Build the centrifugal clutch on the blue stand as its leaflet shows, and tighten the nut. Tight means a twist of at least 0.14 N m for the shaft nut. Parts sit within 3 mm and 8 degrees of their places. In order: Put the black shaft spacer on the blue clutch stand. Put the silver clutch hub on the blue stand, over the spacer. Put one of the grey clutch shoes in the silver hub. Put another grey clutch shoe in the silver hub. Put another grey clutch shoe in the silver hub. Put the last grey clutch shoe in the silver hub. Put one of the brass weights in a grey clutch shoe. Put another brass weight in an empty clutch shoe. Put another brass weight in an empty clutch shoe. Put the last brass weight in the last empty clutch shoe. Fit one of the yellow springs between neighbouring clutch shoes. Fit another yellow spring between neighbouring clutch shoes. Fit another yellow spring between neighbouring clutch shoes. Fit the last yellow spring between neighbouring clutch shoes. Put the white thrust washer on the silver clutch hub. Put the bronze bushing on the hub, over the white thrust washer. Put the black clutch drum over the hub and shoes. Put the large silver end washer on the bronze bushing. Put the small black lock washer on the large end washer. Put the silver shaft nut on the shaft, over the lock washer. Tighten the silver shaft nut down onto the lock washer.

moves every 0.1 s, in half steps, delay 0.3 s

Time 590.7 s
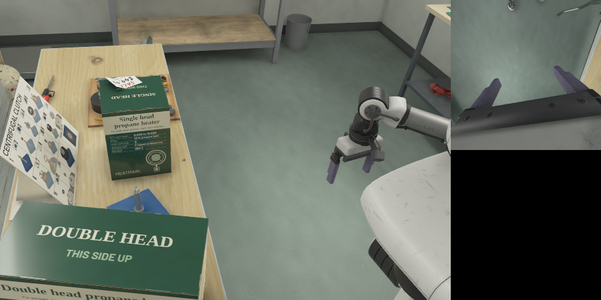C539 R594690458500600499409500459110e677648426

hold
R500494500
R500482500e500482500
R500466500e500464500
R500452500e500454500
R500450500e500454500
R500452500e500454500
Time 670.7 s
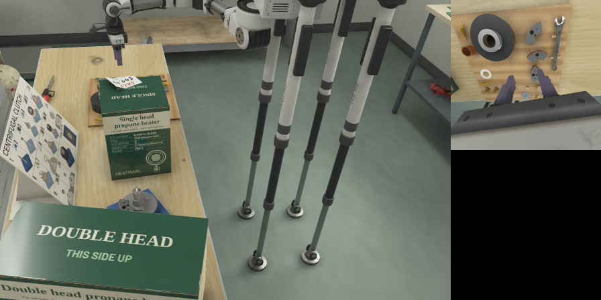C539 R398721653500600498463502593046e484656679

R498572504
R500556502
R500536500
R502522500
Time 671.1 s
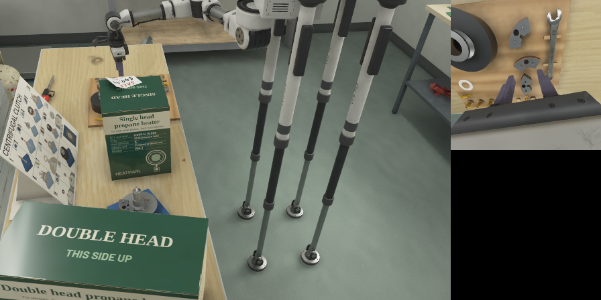C539 R397739659500600499464501593046e483665678

R500510500
R500502500500502500500
hold
hold
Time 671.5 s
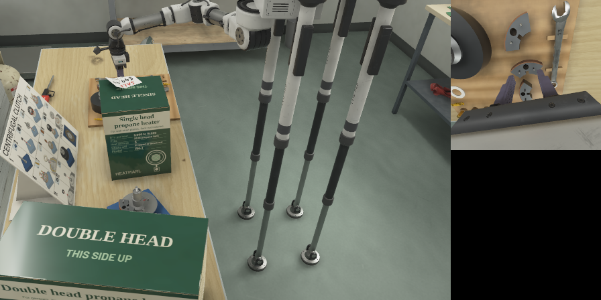C539 R397744659500600499464501593046e483668678

hold
R498502500
R496506500
R494510500
R494510500
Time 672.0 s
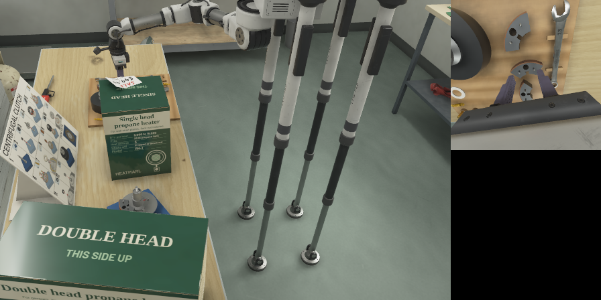C539 R397744659500600499465501594046e482668678

R496510500
R498512500502500502500
R500512500
R500512500
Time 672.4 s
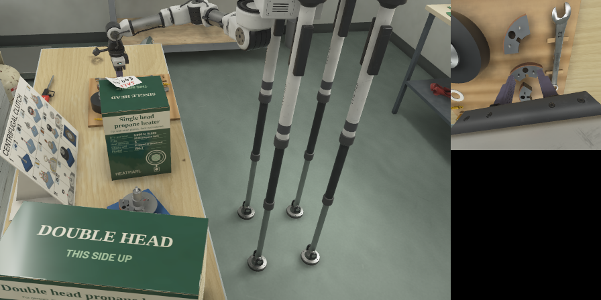C539 R395746659500600499465501594046e481669677

R500512500
R500508500
hold
R500500500500500500479
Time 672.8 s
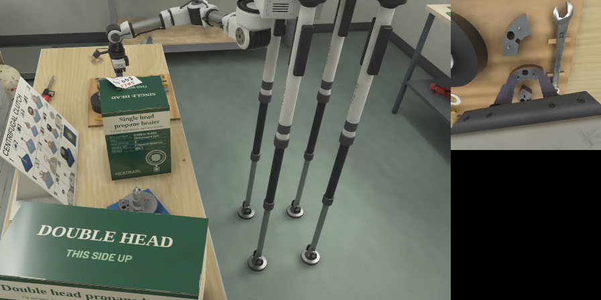C539 R395749659499600500465500594046e481670676

hold
hold
hold
hold
hold
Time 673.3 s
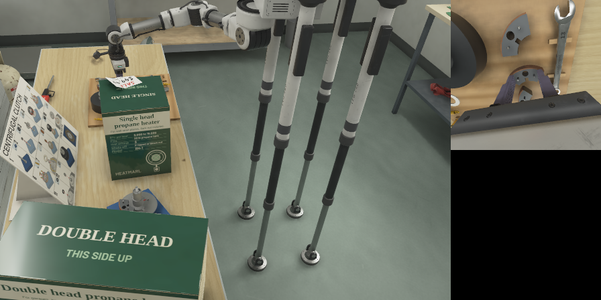C539 R395749659499600500465500594037e481670676

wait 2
R500490500
R500476500
R500452502
R500430500
R500408498500504500500
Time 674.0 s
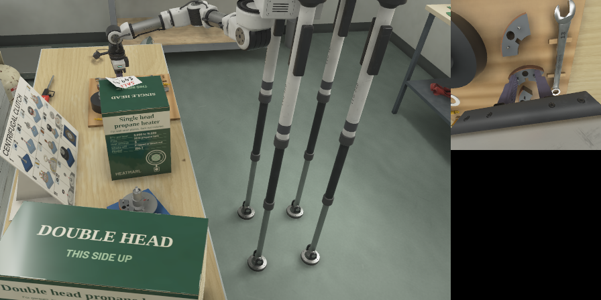C539 R395748659499600500465500594036e482669677

R500396496500506500500
R504394484500510500500e504452506
R509398468500514500500
R513410444500516500500
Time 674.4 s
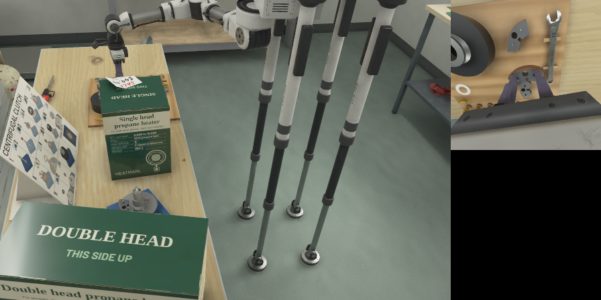C539 R396732659499600500467500594036e483659679

R515420426500516500500
R520430414500516500500
R522436412500516498500
R522438412498516498500
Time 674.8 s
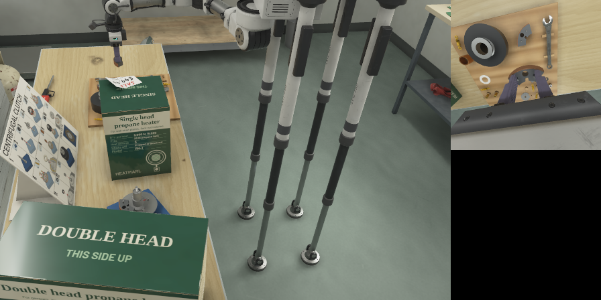C539 R398712650499600500476500597036e483650679

R520436410498518500500
R522436410500518500500
R522436410500516500500
R522438410500516500500
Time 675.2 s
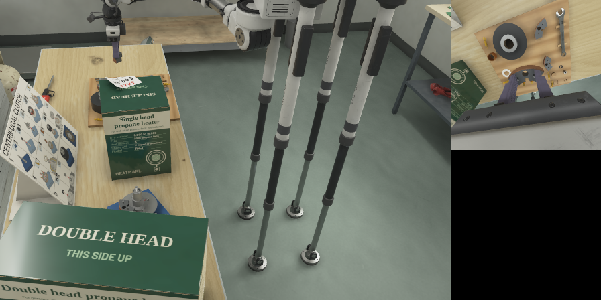C539 R402698631500600500488500599036e480641675

R522438410500516500500
R522438410500516500500
R522438408498516500500
R524444406498516500500e469468455
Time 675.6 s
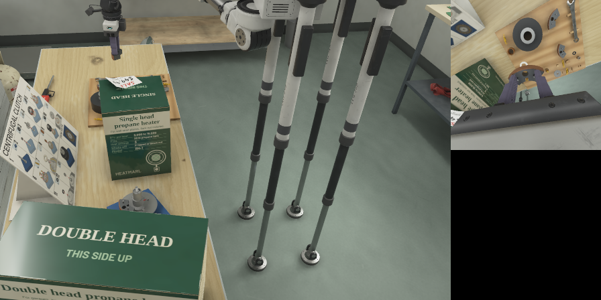C539 R407685612499600500501500600036e475633669

R524454402500516500500
R524468396500516500500
R526482395500516500500
R528492393498516500500
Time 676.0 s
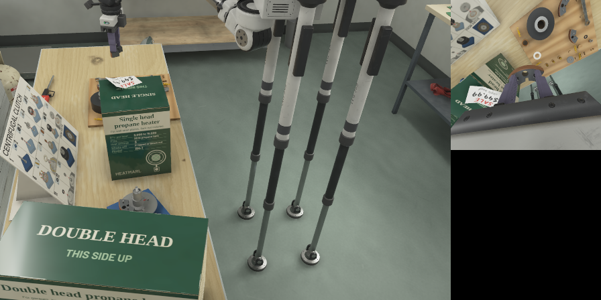C539 R412672592499600500514500599036e468625659

R526496393498516500500e461490431
R526498393500516500500e453514429
R526500393500516500500e456514423
R526500393500516500500e466500419
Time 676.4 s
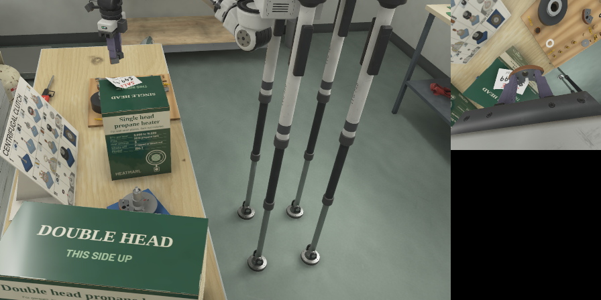C539 R418669569500600500526500597036e461620645

R528498393498516500500
R528498391498516500500
R528500393500518500500
R528500393500518500500
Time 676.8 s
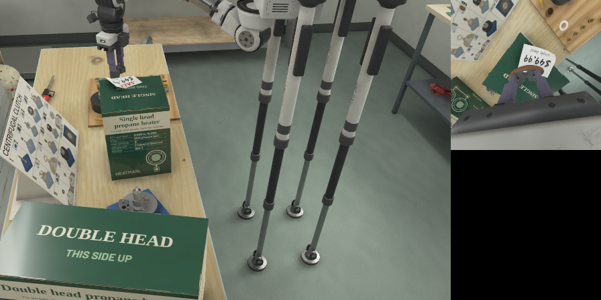C539 R423669546500600500537500593036e452621627

R528498393498516500500
R528498393498516500500
R528500393500516500500
R526506393500516500500
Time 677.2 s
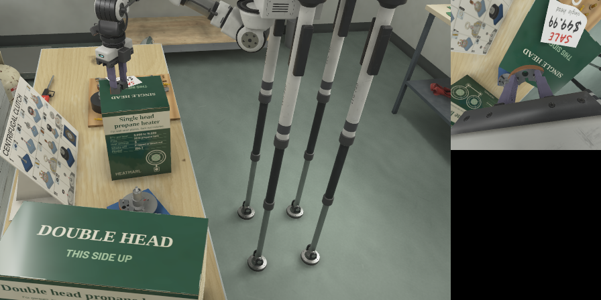C539 R429669522500600500549500587036e450619607

R526518397500516502500
R522544412500516502500
R517572430498516500500
R511594450498516500500
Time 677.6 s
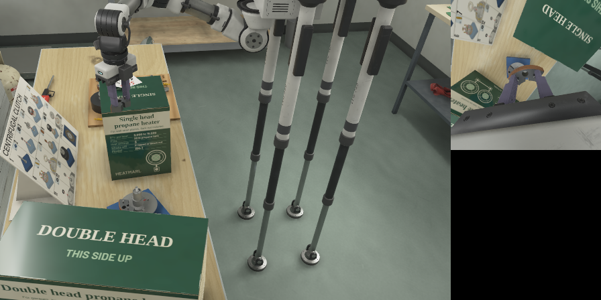C539 R435670499501600500559500581036e451620584

R509604466500516500500
R507606474500516500500
R504608480500516500500
R502610488500516502500
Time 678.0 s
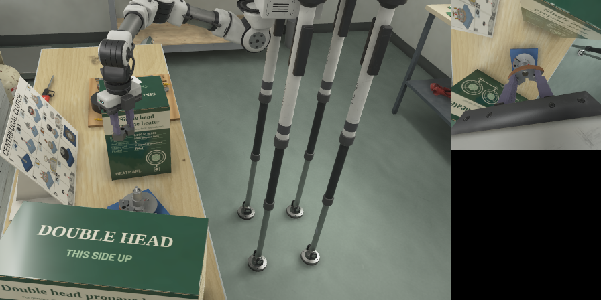C539 R438686485500600499569500573036e451629573

R502608494498514502500
R502598498498510500500
R500588500
R500572500
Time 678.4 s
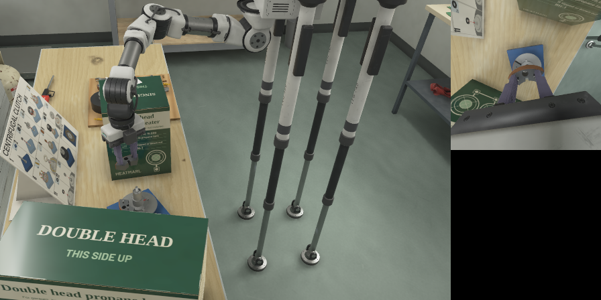C539 R439710481500600500577500564036e450640570

R500556500
R500536500
R500522500
hold
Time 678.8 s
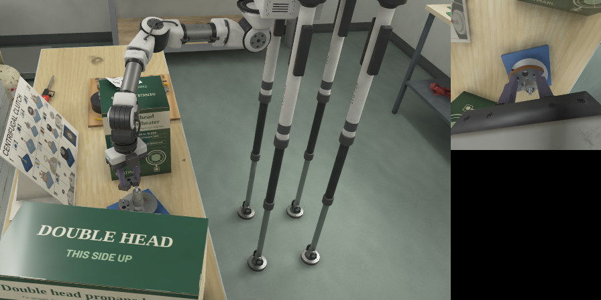C539 R439728481500600499579500561036e449649568

hold
hold
hold
hold
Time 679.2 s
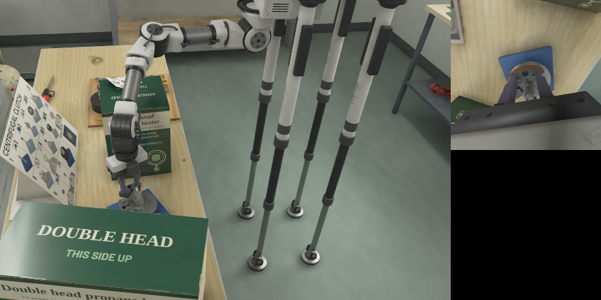C539 R439732481500600499579501561036e449650568

R502502502
R502506502
R500510502
R500510502500502502500
R500510502
R500510500500500500500
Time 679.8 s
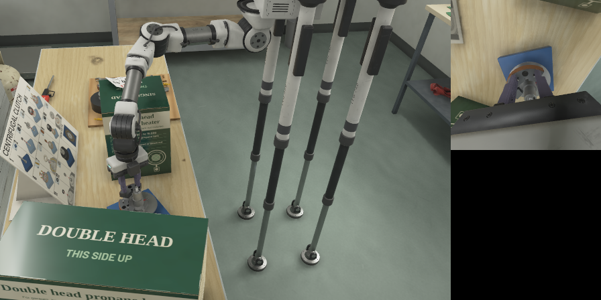C539 R439733481500600499579501561036e449651568

R500510500
R502508498
R502506498500502500500
R502508498
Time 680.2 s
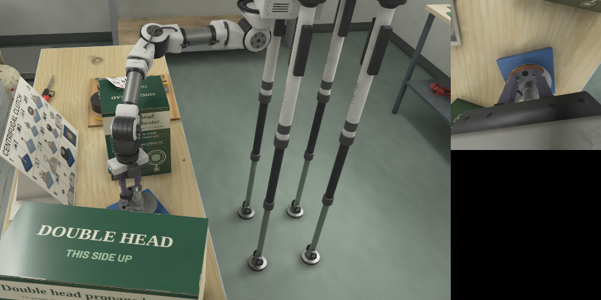C539 R439736481500600499579501561036e449652568

R500508500
R500504500
hold
hold
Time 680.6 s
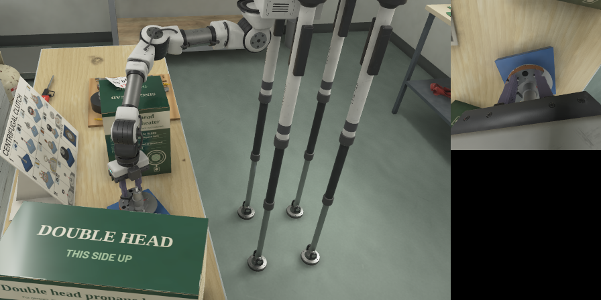C539 R440738481500600499580501560036e450653567

R500504500500500500510
R500504500500500502507
hold
R500504500500500500500
R500502500
hold
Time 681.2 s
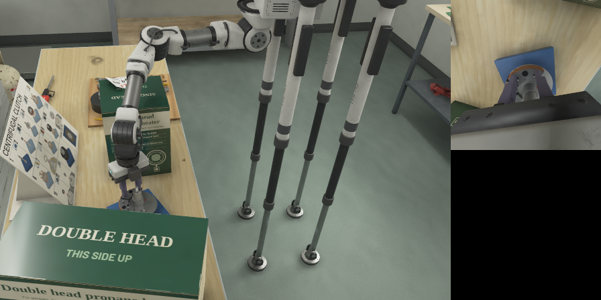C539 R440738481500600499580501560036e450653567

hold
hold
R500490500e498504504
R500478500e498494508
R500454500
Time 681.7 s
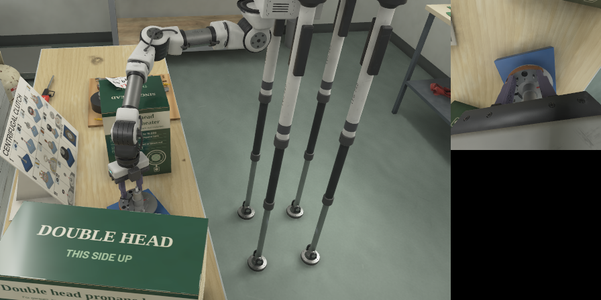C539 R440738481500600499580501560043e450653567

R500432500
R500412500
R500398502500502500503
R498390506500504500500
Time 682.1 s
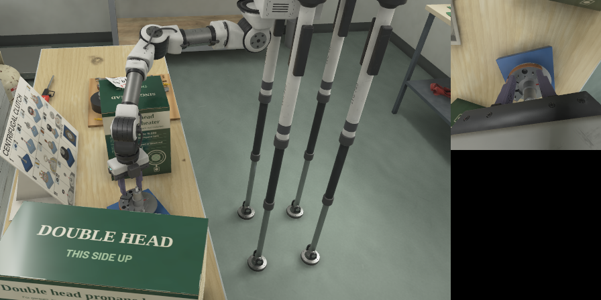C539 R440731481500600499580501560043e449649568

R498390510500506500500
R498392520500506500500
R495394528502506500500
R495396536502506498500
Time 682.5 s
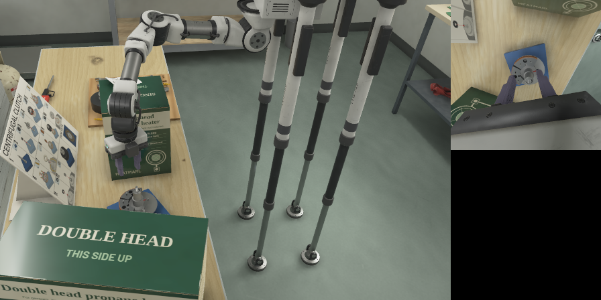C539 R440709482499600499581501559043e450637572

R493400544500506498500
R491414560500506500500e499460558
R488432578500506500500e489484574
R484460594500506500500e486496592
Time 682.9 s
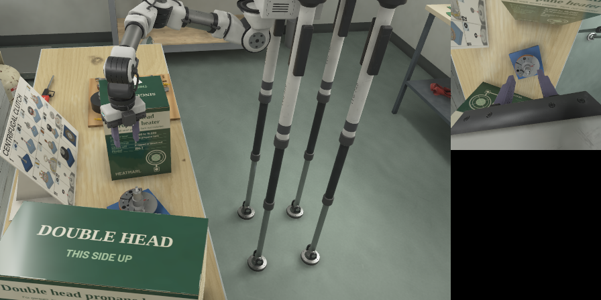C539 R439687488500600499584501555046e451625580

R482484606500506498500
R482496610502506498500
R484500610502506500500
R484500610500506500500
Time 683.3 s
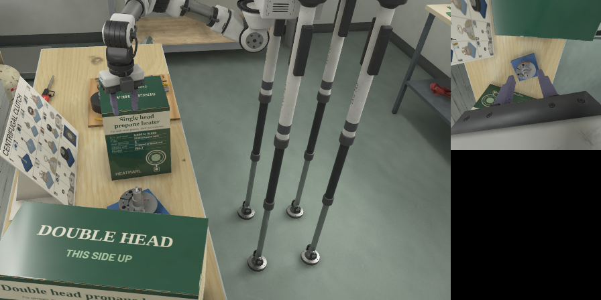C539 R436674506499600498586502551046e449622599

R482500612500506500500
R482500612500506500500e522502598
R484502610502506498500e526508597
R484502610502506498500e532508595
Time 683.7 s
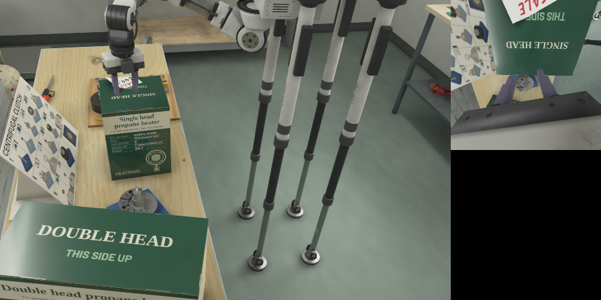C539 R433674530499600499588502547046e451620622

R482500610500508500500e538506589
R482500610500508500500e542508587
R484500610502506500500e544510581
R484500612502506500500
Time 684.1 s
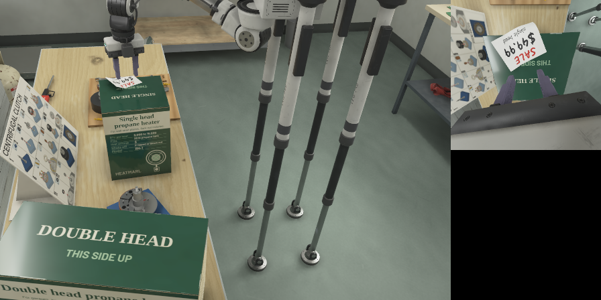C539 R429674554499600499590501543046e458622642

R484502612500506498500
R484510610500506498500
R484520606502506500500
R484536602502506500500
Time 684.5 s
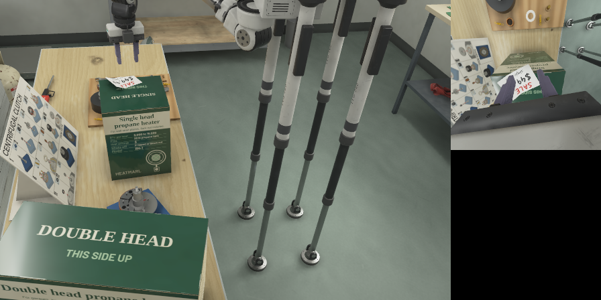C539 R426674577499600499592501538046e469624659

R486550598502506500500e543538551
R486560594500506500500
R486562590500506500500
R486562590502508500500
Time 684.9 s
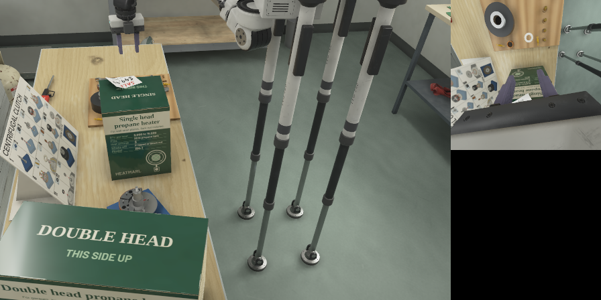C539 R423680600499600499594501534046e480630672

R488564590502508500500
R486564590500506500500
R486564592500506500500
R488564590502506500500
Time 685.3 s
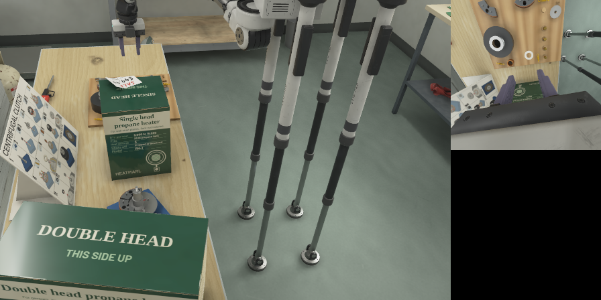C539 R420693619500600499596501530046e488638680

R488564590502506500500
R486564590500506500500
R486566586500506502500
R490576576502506502500e518544510
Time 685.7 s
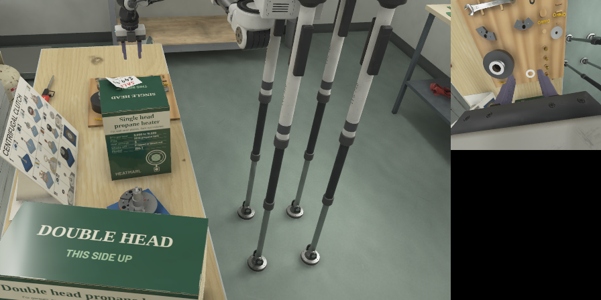C539 R417707639500600500597500525046e495646685

R493584564502506500500e508552506
R493588542500506500500
R496584520500506500500
R500574506
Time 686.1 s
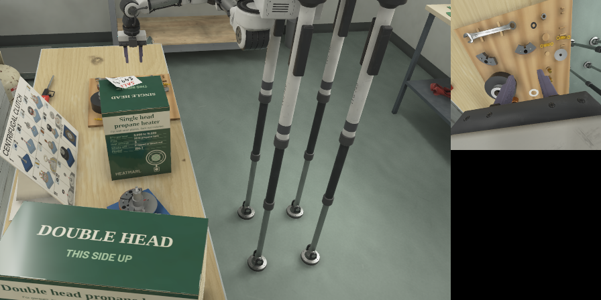C539 R414723656499600500598501521046e499655687

R500558500
R500538500
R500522500
R500510500
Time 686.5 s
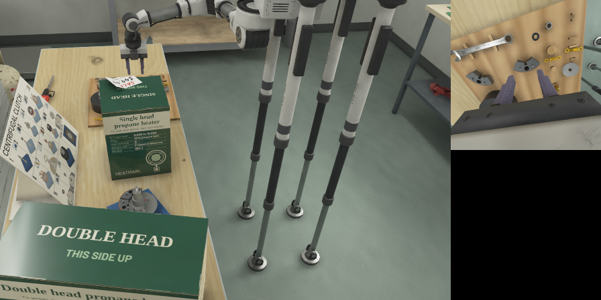C539 R414739661500600499598500518046e498663686

hold
hold
hold
hold
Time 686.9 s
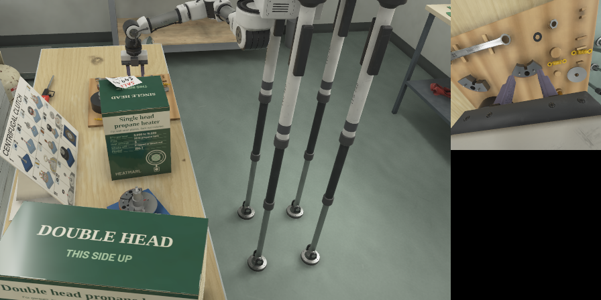C539 R414744661499600499598501518046e498665686

R500502500
R500506500
R502510500
R502510500
R502512500500498500500
R500512500
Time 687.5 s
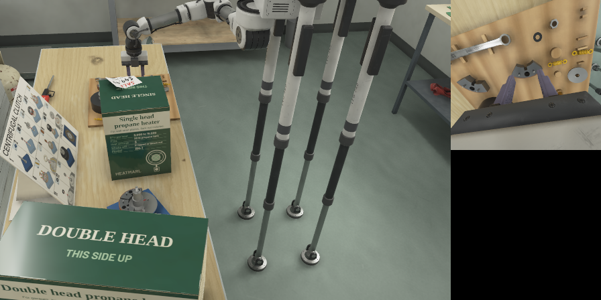C539 R414745661499600499598501518046e498665686

R500512500
R500512500
R500510500
R500510500
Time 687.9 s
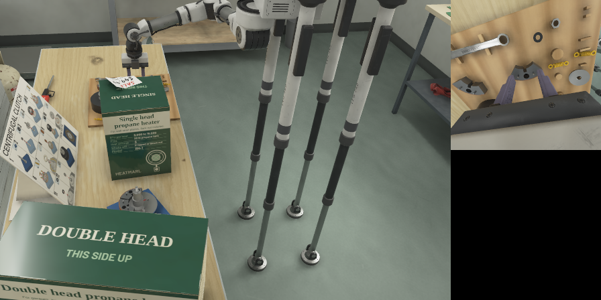C539 R414747661499600499598501519046e498667686

R500508500
hold
hold
R500500500500500500479
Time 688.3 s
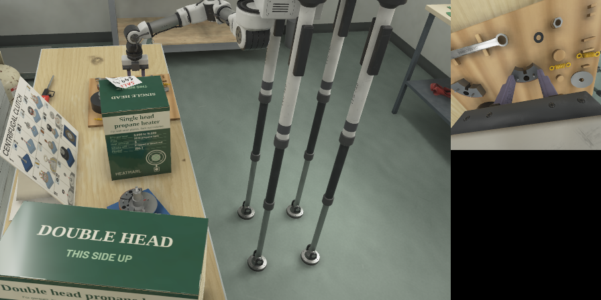C539 R414749661499600499598501519046e497668686

hold
hold
hold
hold
hold
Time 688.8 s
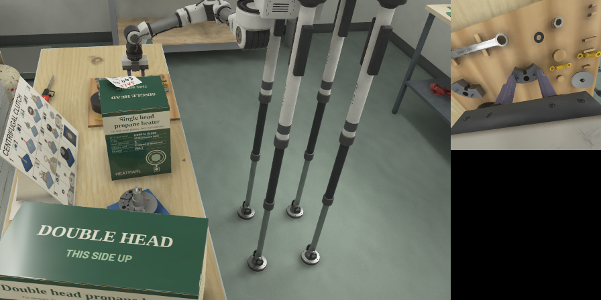C539 R414749661499600499598501519037e497668686

R500490500
R500476500
R500454500
R500432500
R500410500500498500500
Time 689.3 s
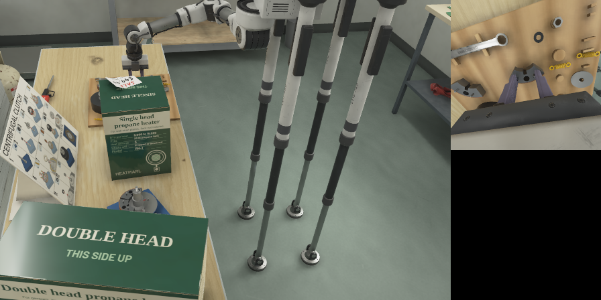C539 R414747661499600499598501519036e498667686

R500398496
R502394486500496500500
R505396472500496500500
R509408448500494500500
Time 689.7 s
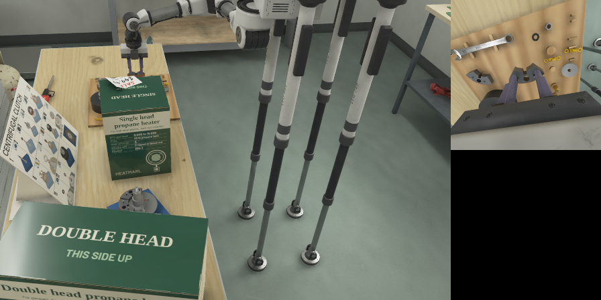C539 R414730660499600500598501520036e499657687

R513420428500494500500
R516430418500494500500e484468490
R516434414498494500500
R516436412498494500500
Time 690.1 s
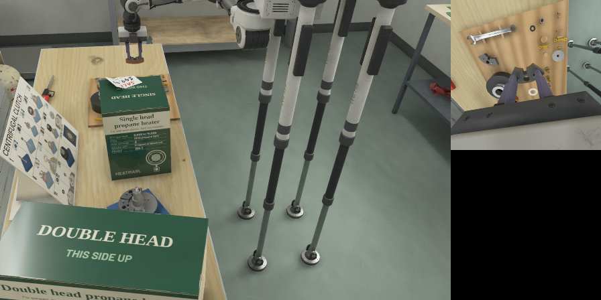C539 R416710650499600500597501524036e499646686

R518434412500494500500
R518436410500494500500
R518436412500494500500
R516436412498494500500
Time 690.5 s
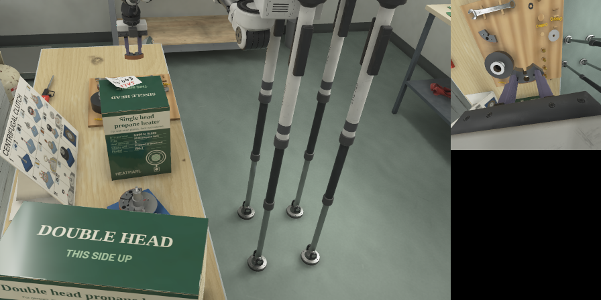C539 R420696631499600500596501528036e494639683

R516436412498494500500
R518436412500494498500
R518438410500494500500e459466459
R518446406498494500500
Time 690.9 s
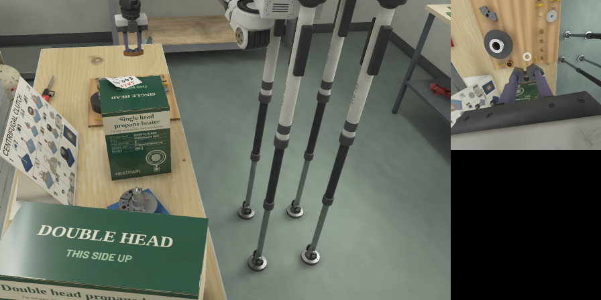C539 R423683612499600499595501532036e487630677

R520456402498494500500
R520470396500494500500
R520484392500494500500
R520494392500494500500e437504435
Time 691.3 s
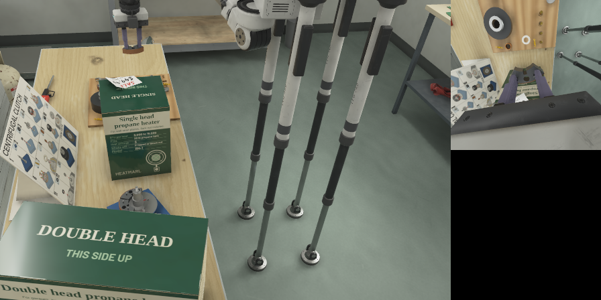C539 R428671592499600499593501536036e478623667

R520498394498494500500e433522433
R520500392498494500500e441512427
R522498392500494500500e452492417
R524498392500494500500e458488413
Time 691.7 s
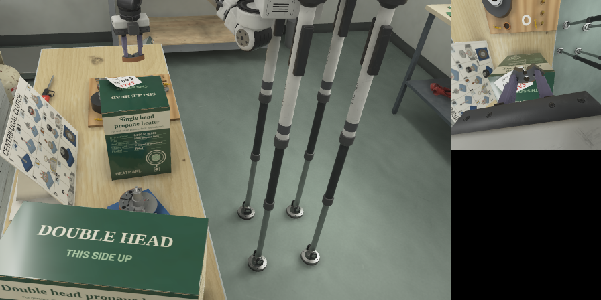C539 R432669569499600499592501540036e465622653

R522500392500494500500
R520500392498494500500
R522498392498494500500
R524498392
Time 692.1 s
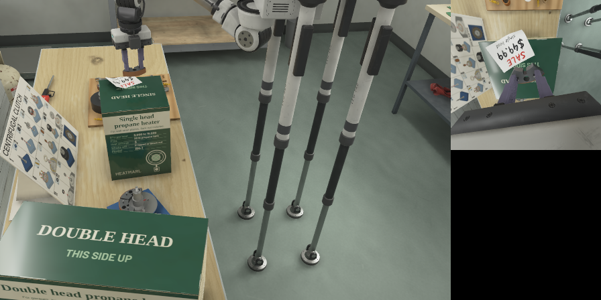C539 R437669546500600500590500544036e455620634

R522500392500494500500
R522500392500494500500e488504398
R522500392498494500500e492510398
R522504394498494502500
